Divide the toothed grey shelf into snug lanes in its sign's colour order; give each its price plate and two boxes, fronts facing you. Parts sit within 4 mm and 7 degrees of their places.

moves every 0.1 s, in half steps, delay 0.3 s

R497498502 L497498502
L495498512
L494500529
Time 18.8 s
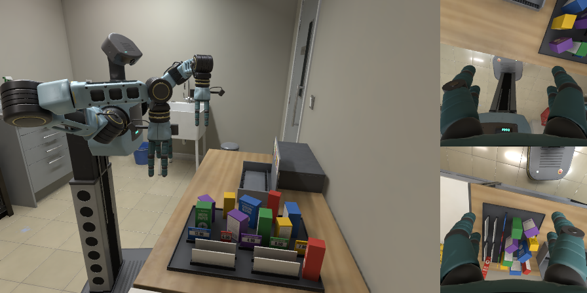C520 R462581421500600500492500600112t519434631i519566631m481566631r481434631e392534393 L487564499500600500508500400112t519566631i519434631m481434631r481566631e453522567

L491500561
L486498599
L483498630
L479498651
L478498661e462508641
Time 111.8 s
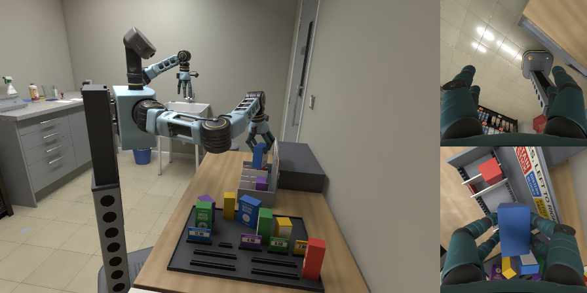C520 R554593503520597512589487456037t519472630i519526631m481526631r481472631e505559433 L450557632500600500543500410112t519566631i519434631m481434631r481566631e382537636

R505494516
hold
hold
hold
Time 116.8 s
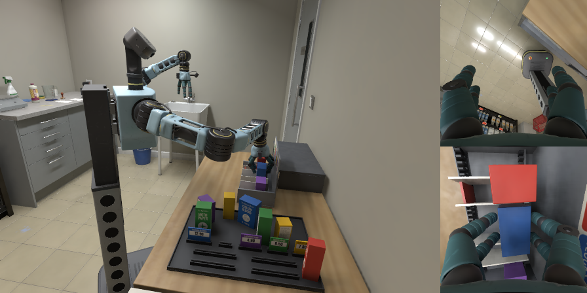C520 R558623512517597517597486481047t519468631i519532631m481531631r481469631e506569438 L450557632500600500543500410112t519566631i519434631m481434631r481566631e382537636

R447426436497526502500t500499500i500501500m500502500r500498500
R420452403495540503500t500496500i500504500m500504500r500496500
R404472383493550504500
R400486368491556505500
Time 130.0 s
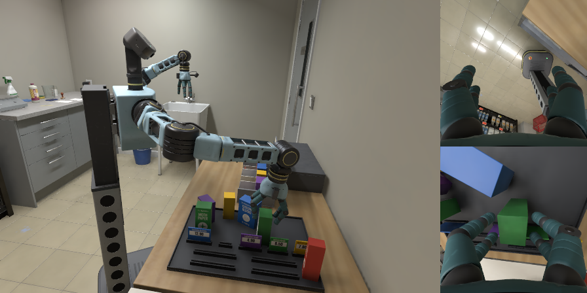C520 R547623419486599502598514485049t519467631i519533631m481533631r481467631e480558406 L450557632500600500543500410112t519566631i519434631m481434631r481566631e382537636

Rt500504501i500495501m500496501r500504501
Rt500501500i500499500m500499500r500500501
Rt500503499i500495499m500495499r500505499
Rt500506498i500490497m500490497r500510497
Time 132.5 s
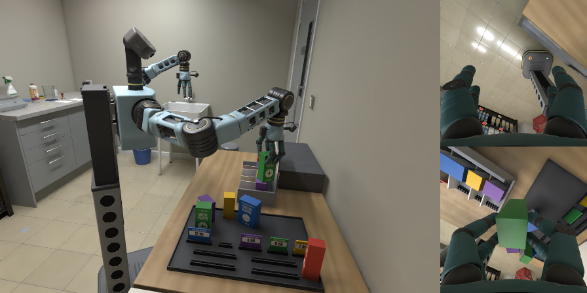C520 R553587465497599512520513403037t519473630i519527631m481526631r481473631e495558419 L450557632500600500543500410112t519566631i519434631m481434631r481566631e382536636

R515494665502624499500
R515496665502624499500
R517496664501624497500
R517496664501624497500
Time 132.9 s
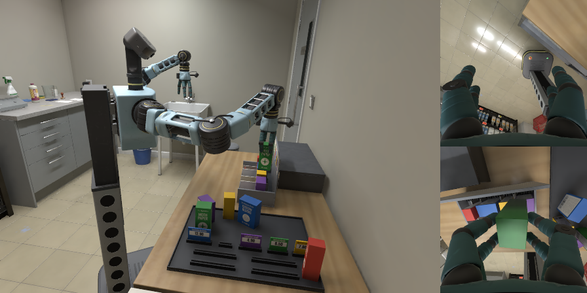C520 R556586491506599511455513412037t519473630i519527631m481526631r481473631e506558434 L450557632500600500543500410112t519566631i519434631m481434631r481566631e382536636

R518496661501622497500
R515498649501612497500
R513504629501598497500
R509514594501572497500
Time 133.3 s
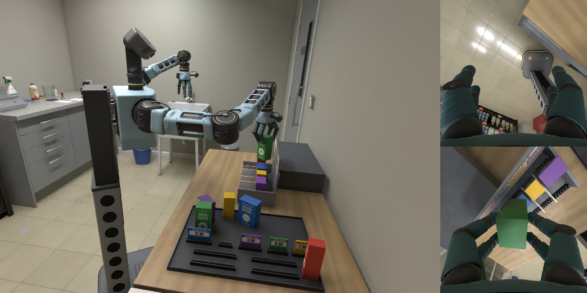C520 R560586517512599505410513459037t519473630i519527631m481526631r481473631e512557458 L450557632500600500543500410112t519566631i519434631m481434631r481566631e381536636

R506520559501548497500
R503518529
hold
hold
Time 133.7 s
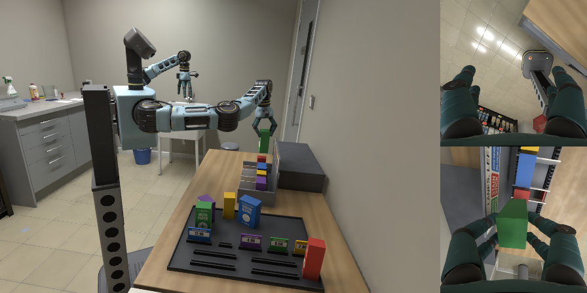C520 R562587537513599499401513508037t519473630i519527631m481526631r481473631e511553479 L450557633500600500543500410112t519566631i519434631m481434631r481566631e381536636

hold
hold
hold
hold
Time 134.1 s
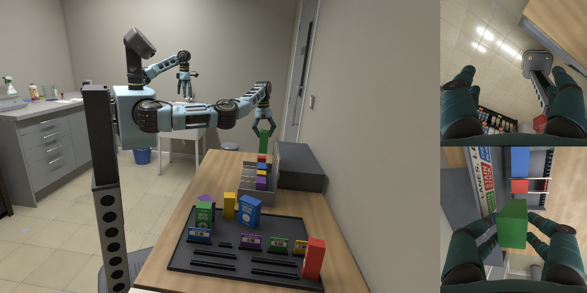C520 R562589539513599498402514516037t519473630i519527631m481527631r481473631e510554481 L450557632500600500543500410112t519566631i519434631m481434631r481566631e381536636

R499498494
R499498491
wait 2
R498500497
hold
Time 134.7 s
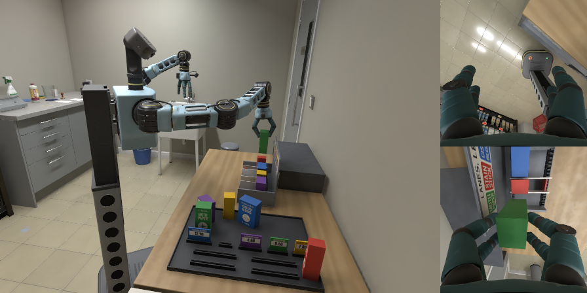C520 R562589539514599498402514516037t519473630i519527631m481526631r481473631e510554480 L450557632500600500543500410112t519566631i519434631m481434631r481566631e381536636

hold
R497508499
R497520499501502502500
R496546498
R498568497
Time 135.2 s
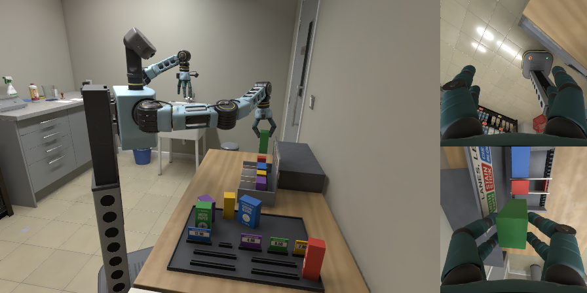C520 R562589539514599498402514516037t519473630i519527631m481526631r481473631e510554480 L450557632500600500543500410112t519566631i519434631m481434631r481566631e381536636

R498576497
R498570497
R498552497
R498536497
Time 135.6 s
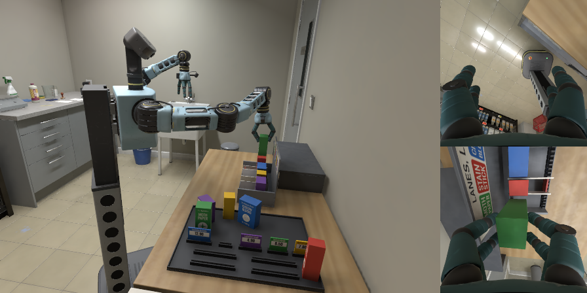C520 R562598539513599498402513516037t519473630i519527631m481526631r481473631e511558479 L450557632500600500543500410112t519566631i519434631m481434631r481566631e381536636

R496526498
R496524498
R498528497
R498536497
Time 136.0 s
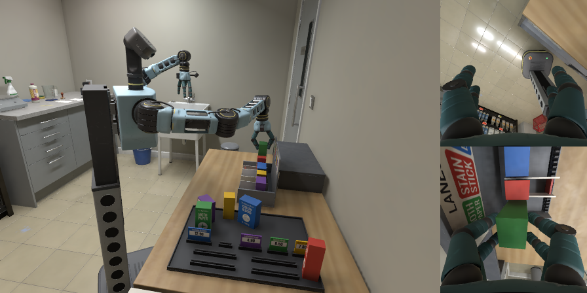C520 R562605539513599498402513516037t519473630i519527631m481526631r481473631e511562478 L450557632500600500543500410112t519566631i519434631m481434631r481566631e381536636

R498546497
R498554497
R498552497
R498546497
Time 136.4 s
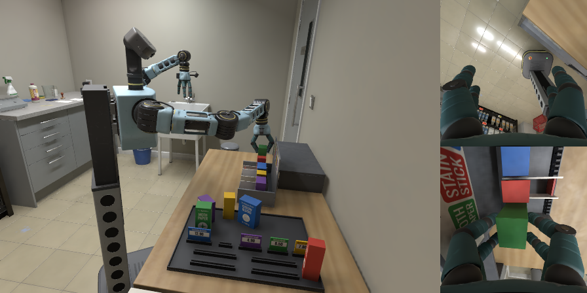C520 R562611539513599498402513516037t519473630i519527631m481526631r481473631e511564478 L450557632500600500543500410112t519566631i519434631m481434631r481566631e381536636

R498536497
R496530498
hold
hold
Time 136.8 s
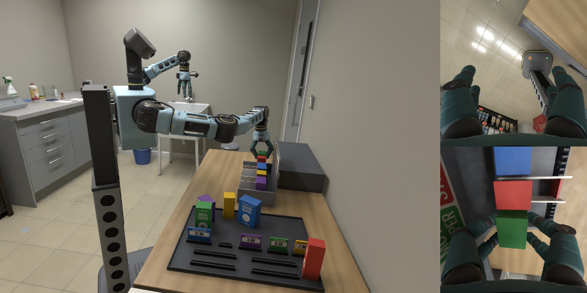C520 R562619539513599498402513516037t519473630i519527631m481526631r481473631e510568478 L450557632500600500543500410112t519566631i519434631m481434631r481566631e381536636

hold
R499502498t500505499i500491498m500491498r500509498
Rt500502500i500497500m500497500r500503500
Rt500499500i500501500m500501500r500499500
Rt500497500i500503500m500503500r500497500
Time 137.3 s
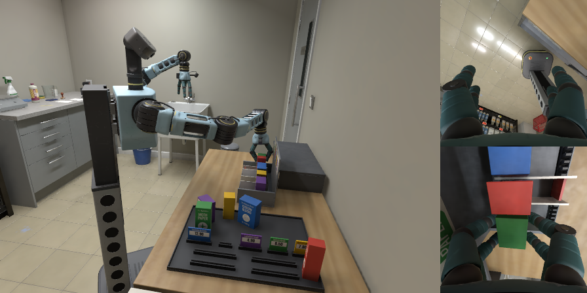C520 R562621539513599498402513516037t519473630i519527631m481527631r481473631e510569478 L450557632500600500543500410112t519566631i519434631m481434631r481566631e381536636

Rt500497500i500503500m500504500r500497500
hold
Ri500503500r500498500
Rt500499500m500502500
R498496497t500499500
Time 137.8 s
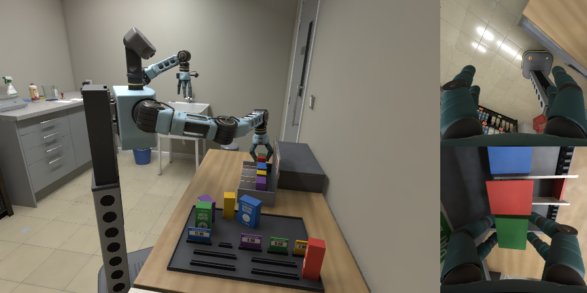C520 R562621539513599498402513516044t519469630i519530631m481531631r481469631e510569478 L450557632500600500543500410112t519566631i519434631m481434631r481566631e381536636

R498482497r500499500
R498462497
R498428497
R497398495500498500500
R494378482501494502500
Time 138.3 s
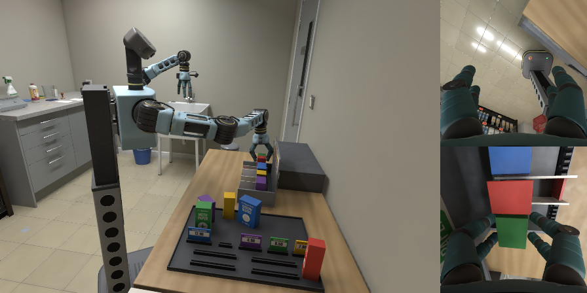C520 R562619539513599498402513516047t519469630i519532631m481532631r481469631e510568478 L450557632500600500543500410112t519566631i519434631m481434631r481566631e381536636

R488378460499488503500t500505500i500494500m500494500r500506500
R477408421499474503500t500511500i500488500m500488500r500512500
R464448380499460503500t500511500
R455490348500450504500t500511500i500488500m500488500r500512500
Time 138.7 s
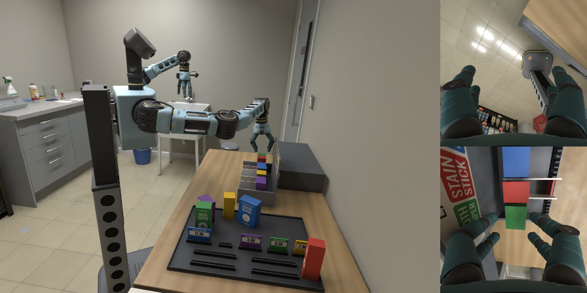C520 R561603537512599499402512514045t519469630i519531631m481531631r481469631e511561476 L450557633500600500543500410112t519566631i519434631m481434631r481566631e381536636

R449516333500444507500t500501500i500497499m500497499r500503499
R448530327498442508500t500504499i500492498m500492498r500508498
R446534328497442506500t500499500i500499500m500499500r500501500
R446536328497442506500t500504499i500494499m500495499r500505499
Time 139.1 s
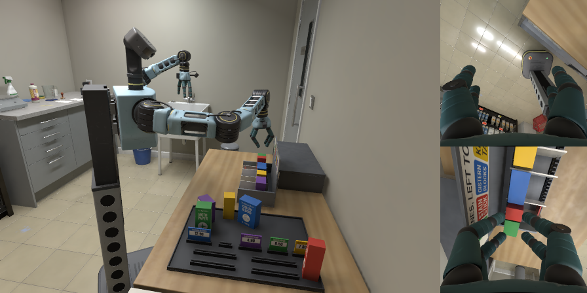C520 R556597518511599502401512491021t519482631i519519631m481519631r481482631e511562453 L450557632500600500543500410112t519566631i519434631m481434631r481566631e381536636

R449536329497442506500t500502501i500499501m500499501r500501501
R457536326497442506500t500503501m500499501
R464536324497440506500t500501500i500498500m500498500r500502500
R478536323496440505500t500501501i500500501m500500501r500500501
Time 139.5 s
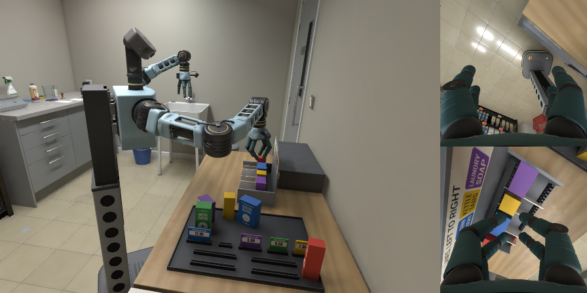C520 R548603491508600504409509460015t519483630i519514630m481515630r481485630e501563427 L450557632500600500543500410112t519566631i519434631m481434631r481566631e381536636

R488536324496440505500t500502499i500496499m500496499r500504499
R502536325495440503500t500499500i500501500m500501500r500499500
R512536326495440503500t500500501i500501500m500501500r500499500
R525534325495440503500t500499501m500502501r500498501
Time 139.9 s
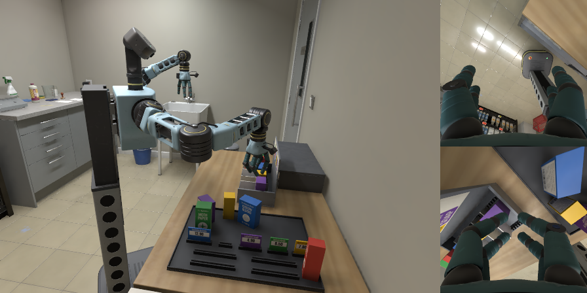C520 R544608463504600504426506433013t519485631i519514631m481514631r481486631e485559410 L450557632500600500543500410112t519566631i519434631m481434631r481566631e382536636

R534534328495442503500
R539534329494442501500
R541536332496442500500
R537544344495446499500
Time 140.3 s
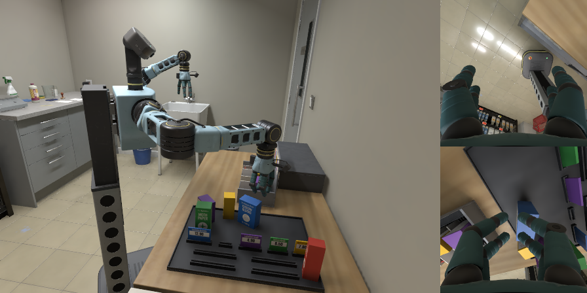C520 R548614436501600503451503413014t519484631i519514631m481515631r481485631e477555404 L450557632500600500543500410112t519566631i519434631m481434631r481566631e382536636

R533552365495454499500
R521556405495468499500
R513552446496480498500
R505538476497490499500
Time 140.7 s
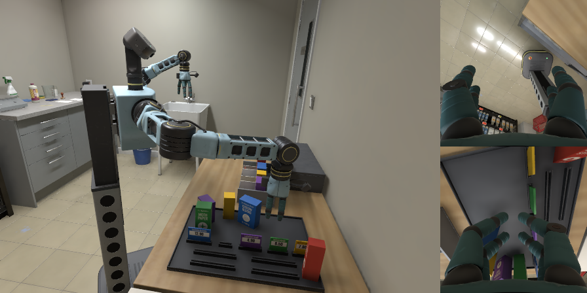C520 R554621411499600502479502402014t519485631i519514631m481515631r481485631e478557405 L450557632500600500543500410112t519566631i519434631m481434631r481566631e382536636

hold
hold
hold
hold
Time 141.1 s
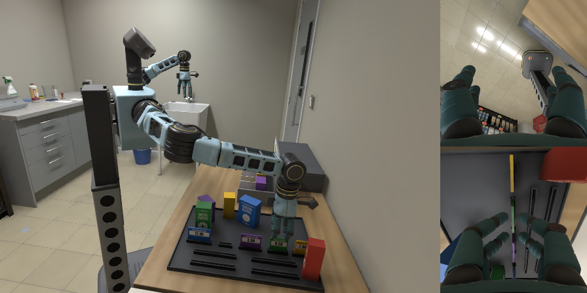C520 R556628404499600501487500401014t519485631i519514631m481515631r481485631e481559407 L450557632500600500543500410112t519566631i519434631m481434631r481566631e382536636

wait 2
R498498504
R497498506
hold
R498498504
hold
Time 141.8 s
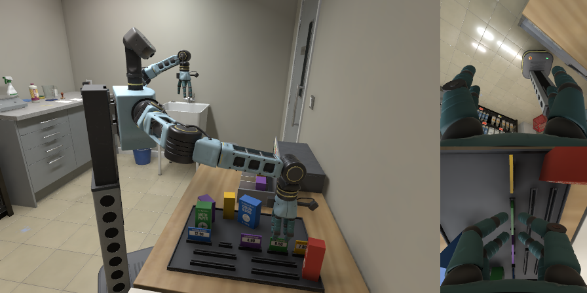C520 R556628404500600500488500401014t519485631i519514631m481515631r481485631e481559407 L450557632500600500543500410112t519566631i519434631m481434631r481566631e382536636

hold
R498506501
R500516500499500498500
R500526500
R498528501t500506500i500496501m500495500r500505500
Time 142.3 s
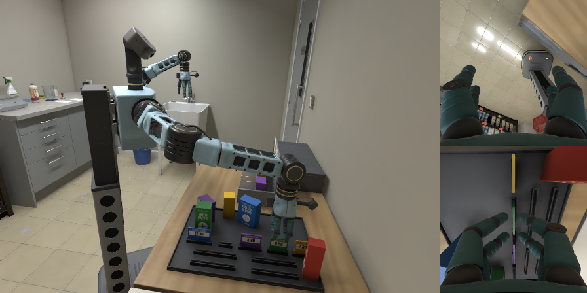C520 R556628404500600500487500401014t519485631i519514631m481515631r481485631e481559407 L450557632500600500543500410112t519566631i519434631m481434631r481566631e382536636

R498522501
Rt500506500i500496500m500495500r500505500
Rt500506500i500494500m500494500r500505500
Rt500506500i500494500m500495500r500505500
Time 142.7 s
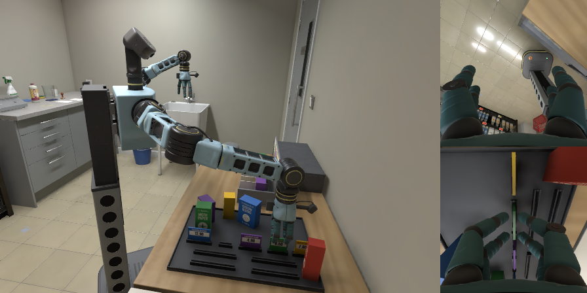C520 R556633405500600500488500401008t519489632i519512631m481512631r481488631e482560407 L450557632500600500543500410112t519566631i519434631m481434631r481566631e382536636

Rt500503500m500494500r500505500
Rt500503498i500496498m500496498r500504498
Rt500507496i500490495m500491495r500509495
R497500499t500510494i500486492m500487492r500513492
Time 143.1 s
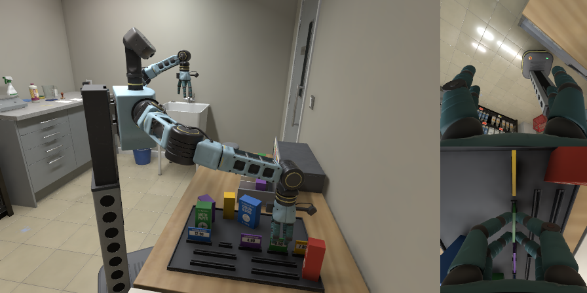C520 R556633405500600500487500401001t519492632i519509632m481509632r481492632e482560407 L450557632500600500543500410112t519566631i519434631m481434631r481566631e382536636

Rt500509495m500487493r500513493
R497494499r500512494
R497480499i500487494
R498460501t500508497
R498424501
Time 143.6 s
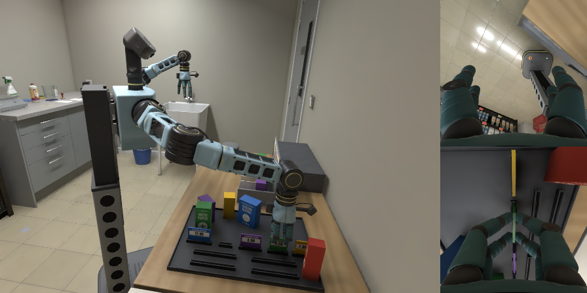C520 R556633404500600500487500401000t519493631i519508631m481508631r481493630e482560407 L450557632500600500543500410112t519566631i519434631m481434631r481566631e382536636

R498394504
R493372516500502500500
R487368533500506500500
R478386573500514500500
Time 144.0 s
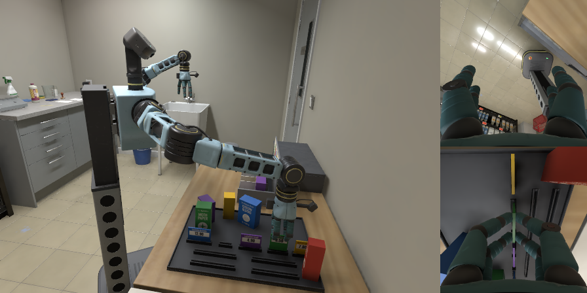C520 R557626404500600500487500401000t519493631i519508631m481508631r481493630e480558406 L450557632500600500543500410112t519566631i519434631m481434631r481566631e382536636

R468412611501520502500
R460446646501526502500
R455472665501530502500
R452490676501532502500
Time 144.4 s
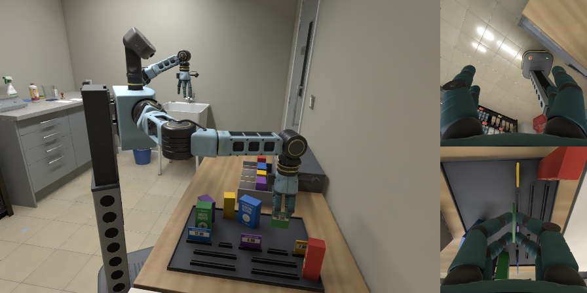C520 R555607411501600499483500401000t519493631i519508631m481508631r481493630e478555405 L450557632500600500543500410112t519566631i519434631m481434631r481566631e382536636

R451496679501532502500
R458500682503532501500e552522530
R465500682503534501500e566526545
R473500685503534501500e580528562
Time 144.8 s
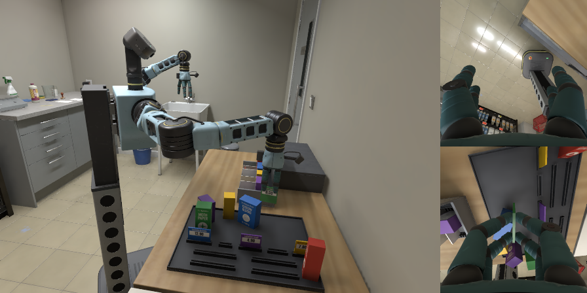C520 R548602436501600499468499405000t519493631i519508631m481508631r481493630e479555405 L450557632500600500543500410112t519566631i519434631m481434631r481566631e382536636

R481500685503534501500e588532579
R488498685501532502500e594530598
R494498684503532501500
R502498682502532499500
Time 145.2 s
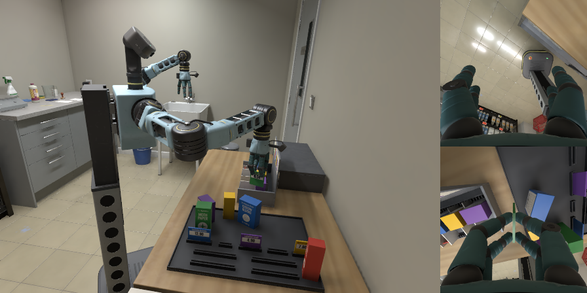C520 R543602464500600499451499413000t519493631i519508631m481508631r481493630e490560414 L450557632500600500543500410112t519566631i519434631m481434631r481566631e382536636

R506498682502532499500
R509498682502532499500
R512498683502532499500
R512500683502532499500
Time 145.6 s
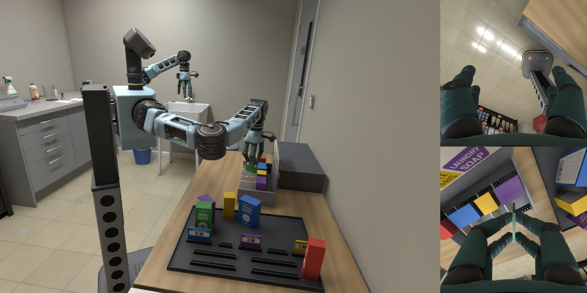C520 R543602493500600499437499423000t519493631i519508631m481508631r481493630e504564433 L450557632500600500543500410112t519566631i519434631m481434631r481566631e382536636

R511508677502532499500
R508532653502528499500
R506556622501522497500
R504566574501514497500
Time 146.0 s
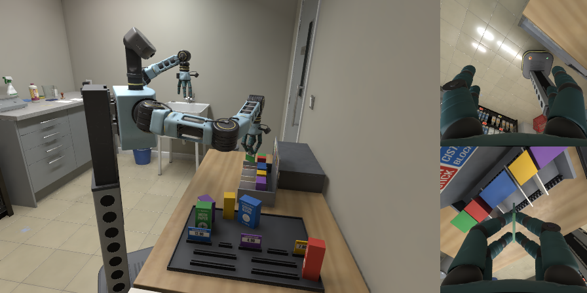C520 R545602522499600499424499435000t519493631i519508631m481508631r481493630e512564459 L450557632500600500543500410112t519566631i519434631m481434631r481566631e381536636

R502562536
R503544510
Ri500487493r500511495
hold
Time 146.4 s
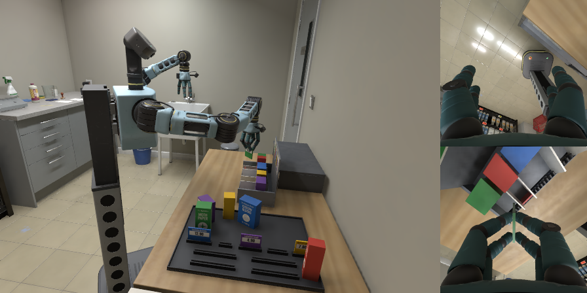C520 R546610542499600499417499444000t519493631i519508631m481508631r481493630e511566475 L450557633500600500543500410112t519566631i519434631m481434631r481566631e381536636

R498502497502500499500
hold
hold
hold
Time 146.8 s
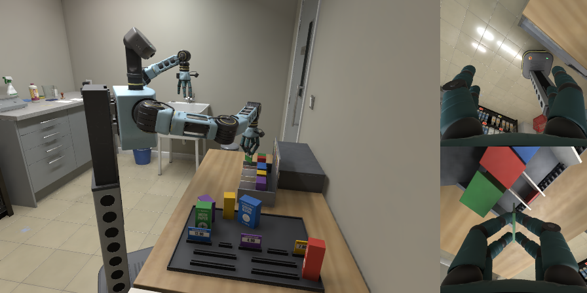C520 R546614542500600499417499445000t519493631i519508631m481508631r481493630e511567475 L450557632500600500543500410112t519566631i519434631m481434631r481566631e381536636

R501508495500498500500
R500520493
R500536493499500498500
R499544494499510498500
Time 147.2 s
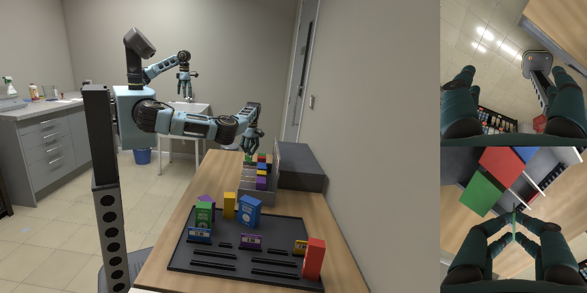C520 R546614542500600500417500444000t519493631i519508631m481508631r481493630e511568474 L450557632500600500543500410112t519566631i519434631m481434631r481566631e381536636

R495542496500536500500
R490532499502566499500
R486524499502592499500
R486520499500602500500
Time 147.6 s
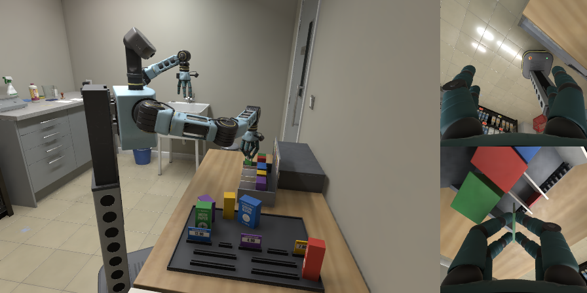C520 R546620542500600499414500449000t519493631i519508631m481508631r481493630e510570474 L450557632500600500543500410112t519566631i519434631m481434631r481566631e381536636

R486518499500590500500
R487522498500568500500
R492524498500542500500
R494528497
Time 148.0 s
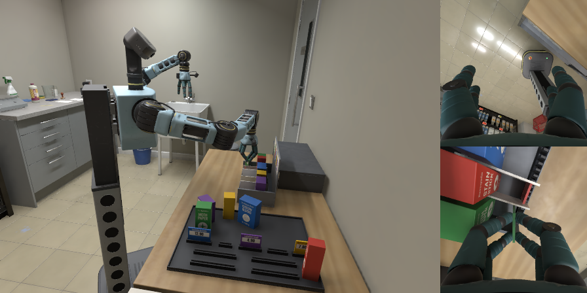C520 R544624542500600499400500496000t519493631i519508631m481508631r481493630e510573473 L450557632500600500543500410112t519566631i519434631m481434631r481566631e381536636

R496530498
R496528498
R499526498
R498522497
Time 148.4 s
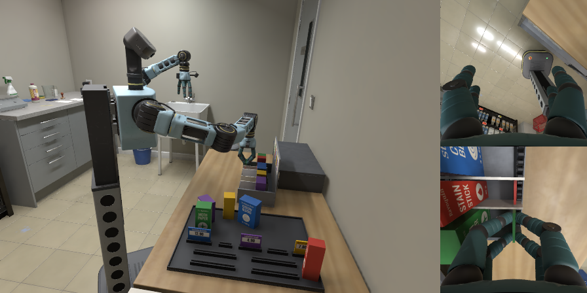C520 R543629542500600499401500514000t519493631i519508631m481508631r481493630e509575473 L450557632500600500543500410112t519566631i519434631m481434631r481566631e381536636

hold
hold
R499502498
hold
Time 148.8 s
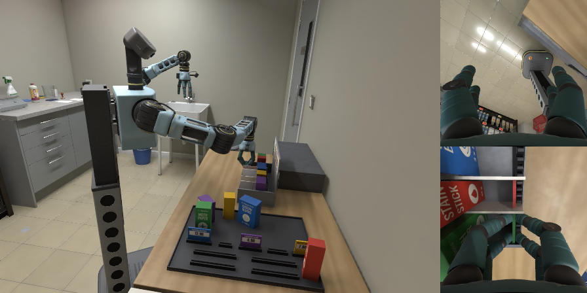C520 R543632542500600499401500514000t519493631i519508631m481508631r481493630e509577473 L450557632500600500543500410112t519566631i519434631m481434631r481566631e381536636

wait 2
Rt500504498i500493497m500494497r500506497
Rt500499500i500500501m500501500r500501500
Rt500498500i500502500m500502500r500498500
Rt500496500i500504500m500504500r500496500
Rt500496500i500504499m500504500r500496500
Rm500503500
